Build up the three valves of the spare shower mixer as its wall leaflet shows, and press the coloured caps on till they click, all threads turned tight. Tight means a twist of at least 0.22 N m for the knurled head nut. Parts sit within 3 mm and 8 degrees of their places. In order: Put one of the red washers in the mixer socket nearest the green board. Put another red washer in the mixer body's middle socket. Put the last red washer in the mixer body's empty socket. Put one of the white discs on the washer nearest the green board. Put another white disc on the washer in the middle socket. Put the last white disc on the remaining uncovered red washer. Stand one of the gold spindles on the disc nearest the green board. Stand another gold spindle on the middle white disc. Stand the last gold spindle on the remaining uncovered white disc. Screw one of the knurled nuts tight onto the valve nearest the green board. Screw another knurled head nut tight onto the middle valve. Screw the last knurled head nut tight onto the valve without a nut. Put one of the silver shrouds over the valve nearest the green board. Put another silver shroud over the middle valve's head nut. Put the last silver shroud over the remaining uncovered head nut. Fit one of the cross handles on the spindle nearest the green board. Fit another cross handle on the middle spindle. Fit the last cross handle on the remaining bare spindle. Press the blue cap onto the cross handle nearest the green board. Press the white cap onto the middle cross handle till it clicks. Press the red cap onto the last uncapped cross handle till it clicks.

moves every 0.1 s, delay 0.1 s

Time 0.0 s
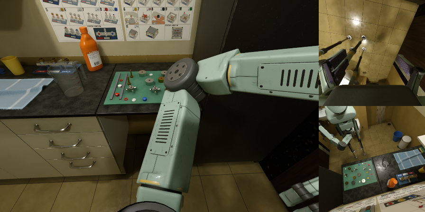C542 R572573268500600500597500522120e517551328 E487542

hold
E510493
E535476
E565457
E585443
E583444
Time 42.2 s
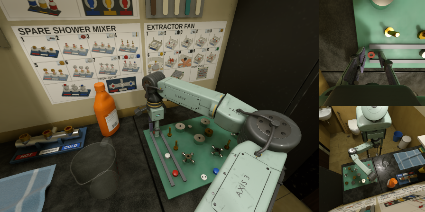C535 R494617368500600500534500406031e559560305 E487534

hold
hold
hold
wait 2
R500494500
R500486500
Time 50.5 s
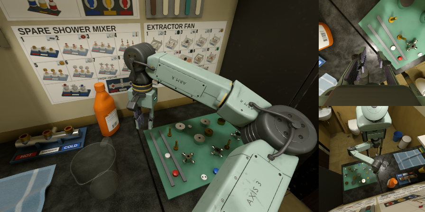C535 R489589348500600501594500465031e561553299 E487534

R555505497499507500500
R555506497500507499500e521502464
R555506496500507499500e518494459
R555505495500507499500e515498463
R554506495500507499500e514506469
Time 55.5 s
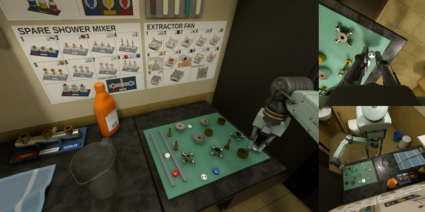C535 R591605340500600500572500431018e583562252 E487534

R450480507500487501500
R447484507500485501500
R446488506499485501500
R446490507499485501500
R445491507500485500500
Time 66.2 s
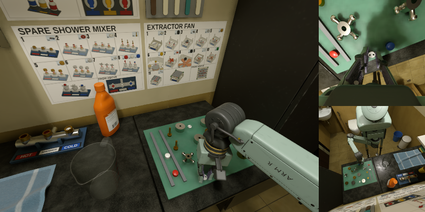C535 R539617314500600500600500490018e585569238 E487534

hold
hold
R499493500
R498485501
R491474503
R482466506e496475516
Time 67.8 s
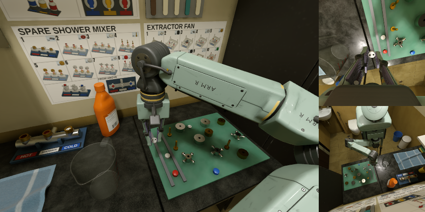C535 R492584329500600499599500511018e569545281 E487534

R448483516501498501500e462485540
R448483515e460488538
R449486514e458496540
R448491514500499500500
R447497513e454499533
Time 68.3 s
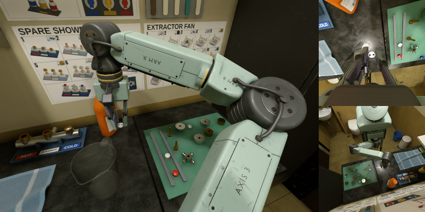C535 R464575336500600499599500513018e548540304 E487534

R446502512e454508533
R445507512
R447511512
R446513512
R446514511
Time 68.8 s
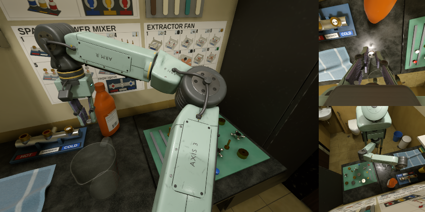C535 R432578343501600499599499514018e516541322 E487534

R448516511
R448518511
R448519511
R448519511
R450520510
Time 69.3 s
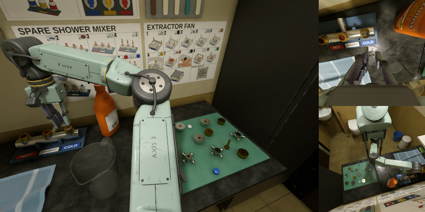C535 R404587348501600499599499514018e489546326 E487534

R451521510
R458519509
R469517507
R480514505
R489513504
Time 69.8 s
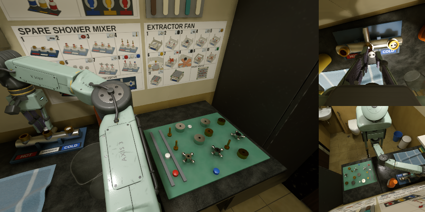C535 R384596351501600499599500514018e468552325 E487534

R496507503
hold
hold
hold
hold
R500503500
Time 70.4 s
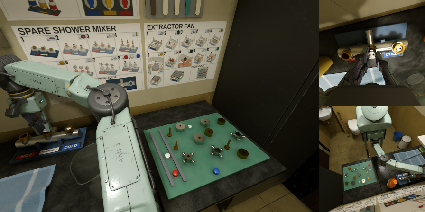C535 R383598352500600500599500514018e468553325 E487534

R500505500
R500505500
R500504500
hold
hold
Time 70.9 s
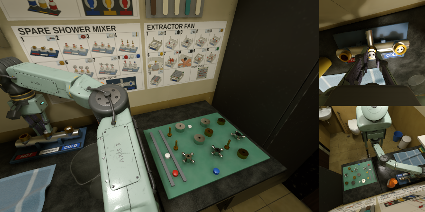C535 R383600352500600500599500514018e468554326 E487534

hold
R500501500500499500510
R500501500500499500509
R500501500500500500500
hold
hold
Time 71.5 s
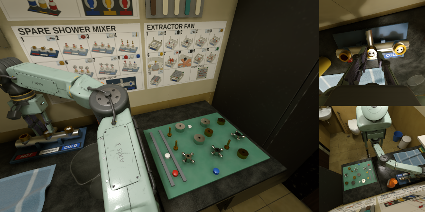C535 R383600352500600500599500514027e468554326 E487534

hold
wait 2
R503496500
R509491499
R524487496500501500500
R538486493500503500504
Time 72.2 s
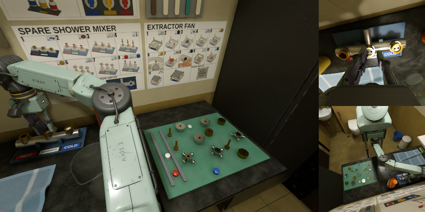C535 R388597351500600500599500514027e473552326 E487534

R549487492500504500500e553484503
R553490490500505500500
R556492491499506500500
R556493492499506500500
R556495495499506499500
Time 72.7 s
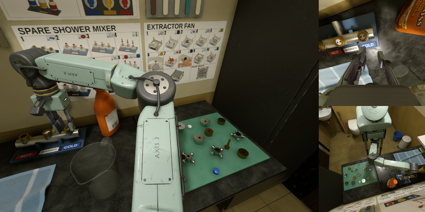C535 R415592347499600501600501505031e503545326 E487534

R558496497499507499500
R558497500499509499500e551509492
R557499503499510499500e549514491
R555501506499511499500e546510487
R556502509499511499500e544506482
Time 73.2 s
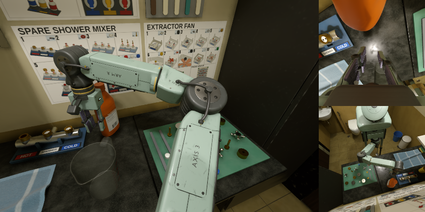C535 R445591347499600501599501488031e530549321 E487534

R557503512499511500500
R556505514500511500500
R553506515500513499500e534504478
R554507516499515499500e530498475
R553507517499517499500e527499476
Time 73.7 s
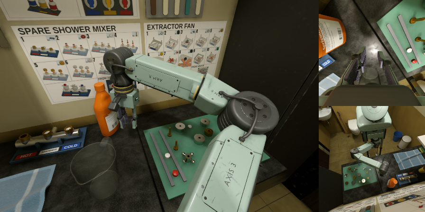C535 R475593355499600500594501465031e551551309 E487534

R553507518500518499500e524502478
R553509519500519499500
R552509519500520500500
R552509519500520500500
R551510519500519499500
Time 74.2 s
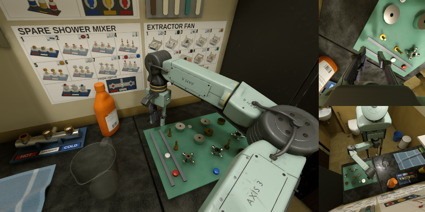C535 R503598365499600499576500435031e562554298 E487534

R552511520501519499500
R551511520501519499500
R546511518500516499500
R538511515500512500500
R533512513501507500500
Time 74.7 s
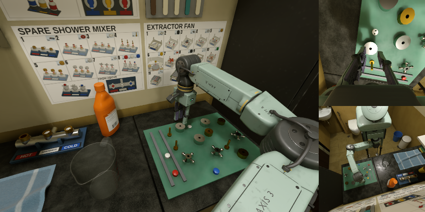C535 R529604375499600499552500415031e567558294 E487534

R527512510
R517512507
R509512504
R503508501
hold
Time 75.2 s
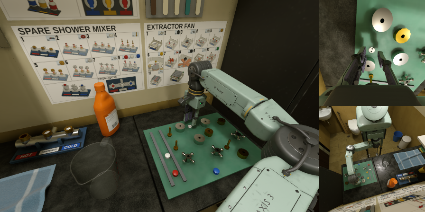C535 R537610378499600500551500414031e568561294 E487534

hold
hold
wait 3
R500503500
R500506501
R501511501
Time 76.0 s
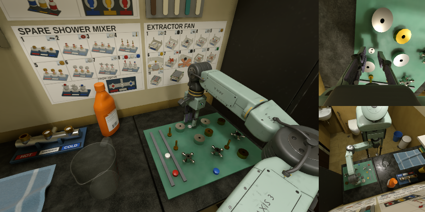C535 R537611378500600500551501414031e568562294 E487534

R500514501
R500512500
R500508500
R500505500
hold
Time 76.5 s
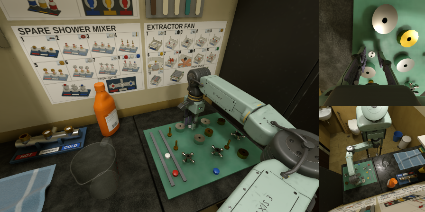C535 R537616379500600500551501414031e569564294 E487534

hold
R500500500500500499483
hold
hold
hold
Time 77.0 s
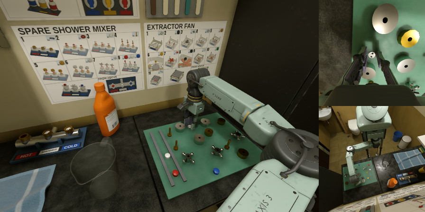C535 R537617379500600500551500414022e569564294 E487534

hold
hold
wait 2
R499493500
R498485499
R491474496
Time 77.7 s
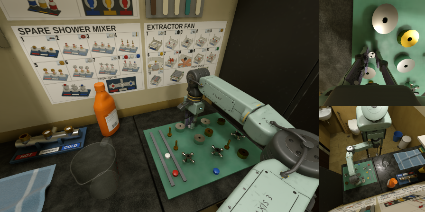C535 R537615379500600500551500414018e569563294 E487534

R482468493
R469467489
R459473485
R453480483
R450486482499500501500
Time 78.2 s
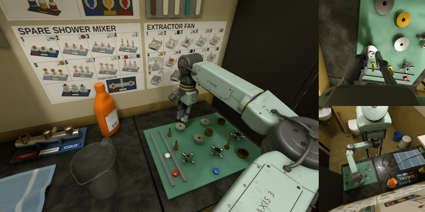C535 R522599373501600501551500414018e565554295 E487534

R449489481e488486508
R449490482
R448490482
R449491483
R449492483
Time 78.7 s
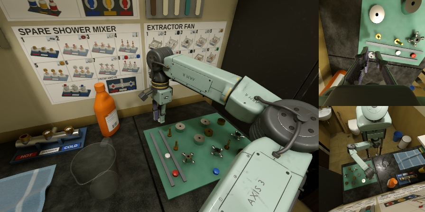C535 R497594364500600500551500414018e559548299 E487534

R448492483e478497520
R448492484e476503524
R448493485e472499523
R447494485500499500500
R446495485
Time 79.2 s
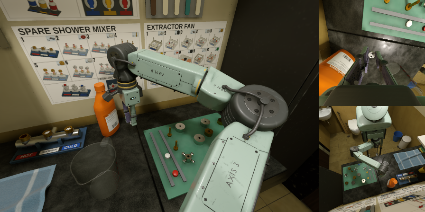C535 R466589354500600500551500414018e542545312 E487534

R447495487e464504524
R446496488e460508525
R446498489
R445499489
R444501491
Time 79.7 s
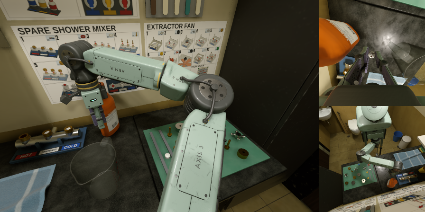C535 R438587347501600500551499414018e520544322 E487534

R445504494
R446505496
R445504496500499501500
R444505497
R446506499
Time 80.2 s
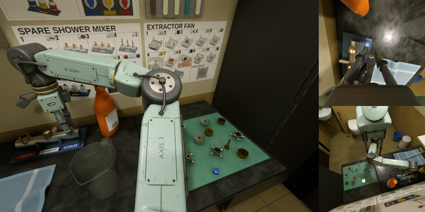C535 R408589344501600499552499414018e492545326 E487534

R445507500
R445507502
R446508505501499501500
R446509507
R454510507
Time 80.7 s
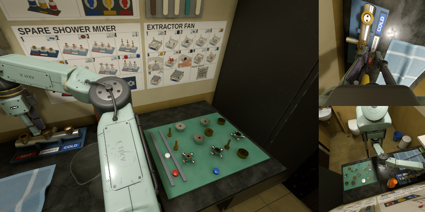C535 R378593344501600499552499415018e460551321 E487534

R463510506
R475510505
R487510503
R496507503
hold
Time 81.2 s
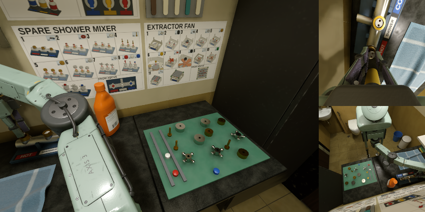C535 R364598346500600500552500415018e446555315 E487534

hold
hold
hold
R500502500
R500504501
R500505501
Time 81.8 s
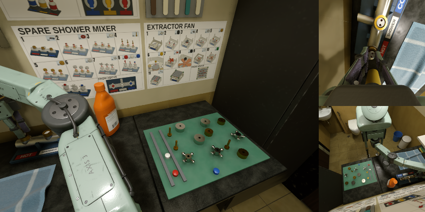C535 R364599346500600500553500415018e447556315 E487534

R500504500
R500502500
R500501500
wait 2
R500500500500499500510
R500500500500499500509
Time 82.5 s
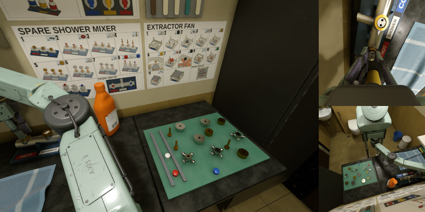C535 R364600346500600500553500415018e447556316 E487534

R500500500500500500500
hold
hold
hold
R505497500
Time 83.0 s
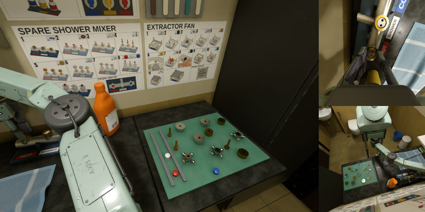C535 R364600346500600500553500415028e447556316 E487534

R513493499
R526488498
R539486497500500500497
R548485497
R553485496
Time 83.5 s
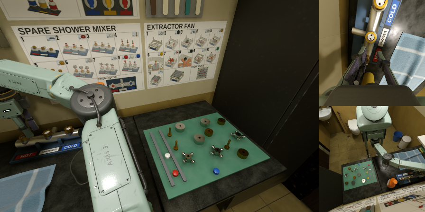C535 R380594345499600501553501415025e466550323 E487534

R555486495
R556487496499499499500
R555487497
R555486498
R555486500e551489494
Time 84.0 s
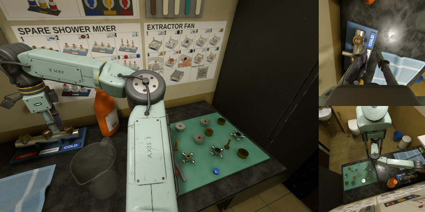C535 R409587344499600501554501416025e496544326 E487534

R555486501
R556485503
R556484504
R555484506
R555484507
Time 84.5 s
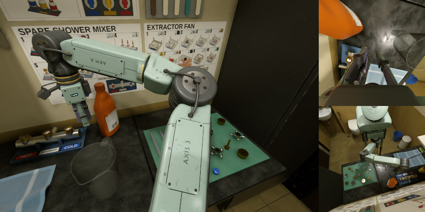C535 R435580345500600501554501416025e518541321 E487534

R555487507
R557490506
R557494505
R557498505
R557502503
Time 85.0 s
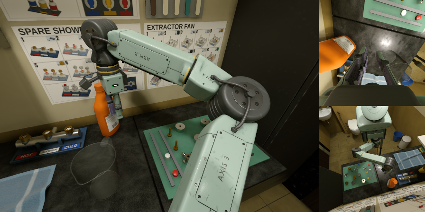C535 R468575349500600500554500416025e544544310 E487534

R556504502
R558506501500499499500
R557508501500498500500e533507468
R555509500e529499463
R556510499500498499500e527502464
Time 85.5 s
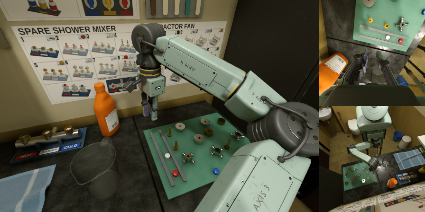C535 R498578349499600500555501417025e563549294 E487534

R556511499500498499500e523500464
R556512499e521503465
R556512499500499500500e519508468
R554513499500498500500e515503469
R553514499500498499500e513503470
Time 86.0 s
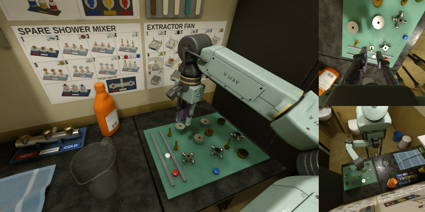C535 R528585349499600500558501419025e574552276 E487534

R555514498500498499500e512508474
R553515498e509505476
R553516498500498500500e506499476
R550515498500498499500
R547515498
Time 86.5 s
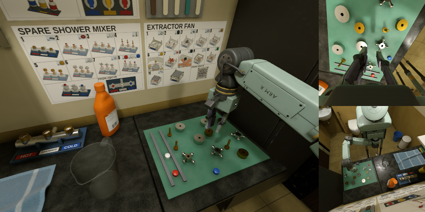C535 R557593348500600500561500421025e579554263 E487534

R540515498
R532514499
R520513499
R510512500
R504508500500499500500
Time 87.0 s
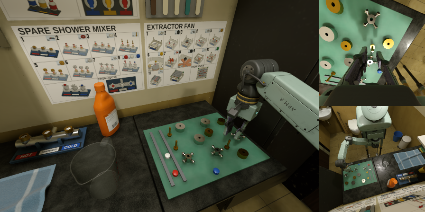C535 R571599347500600500561500421025e581559260 E487534

hold
hold
hold
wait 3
R500502500
R500506500
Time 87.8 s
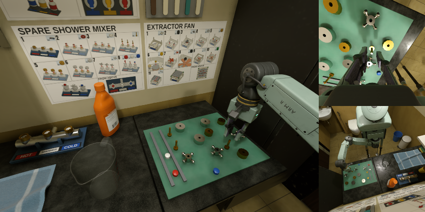C535 R572601347500600500562500421025e582560260 E487534

R500511500
R501513501
R501515501
R500515500
R500512499
